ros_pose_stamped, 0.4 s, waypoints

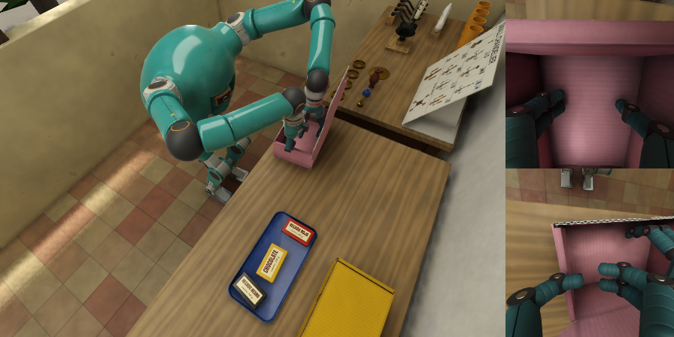R 516 -74 84, 1 23 -97, -7 97 23, 18, tips 0 -16 125, 12 19 131, -12 19 130. L 514 47 19, -1 0 -100, 100 4 -1, 73, tips 0 46 145, 12 -44 147, -12 -44 147. Base. Camera 715 -604 785, -32 43 -84, 85 52 -6
right_pose: {position: {x: 0.5157, y: -0.0740, z: 0.0837}, orientation: {x: -0.035, y: 0.993, z: 0.114, w: 0.010}}
right_gripper: {position: 0.0179}
right_thumb: {thumb_x: 0.0000, thumb_y: -0.0162, thumb_z: 0.1255}
right_index: {index_x: 0.0115, index_y: 0.0187, index_z: 0.1306}
right_middle: {middle_x: -0.0115, middle_y: 0.0188, middle_z: 0.1304}
left_pose: {position: {x: 0.5138, y: 0.0466, z: 0.0189}, orientation: {x: -0.691, y: -0.723, z: 0.004, w: 0.005}}
left_gripper: {position: 0.0732}
left_thumb: {thumb_x: 0.0000, thumb_y: 0.0463, thumb_z: 0.1454}
left_index: {index_x: 0.0115, index_y: -0.0440, index_z: 0.1467}
left_middle: {middle_x: -0.0115, middle_y: -0.0440, middle_z: 0.1467}
base: {forward: 0.0000, left: 0.0000, turn_left: 0.000}

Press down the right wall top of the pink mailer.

right_pose: {position: {x: 0.5192, y: -0.0734, z: 0.0814}, orientation: {x: -0.037, y: 0.991, z: 0.131, w: -0.001}}
right_gripper: {position: 0.0270}
right_thumb: {thumb_x: 0.0000, thumb_y: -0.0250, thumb_z: 0.1350}
right_index: {index_x: 0.0115, index_y: 0.0179, index_z: 0.1304}
right_middle: {middle_x: -0.0115, middle_y: 0.0180, middle_z: 0.1303}
left_pose: {position: {x: 0.5165, y: 0.0475, z: 0.0168}, orientation: {x: -0.690, y: -0.724, z: 0.000, w: 0.005}}
left_gripper: {position: 0.0719}
left_thumb: {thumb_x: 0.0000, thumb_y: 0.0444, thumb_z: 0.1457}
left_index: {index_x: 0.0115, index_y: -0.0452, index_z: 0.1473}
left_middle: {middle_x: -0.0115, middle_y: -0.0434, middle_z: 0.1475}
base: {forward: 0.0003, left: 0.0003, turn_left: 0.000}
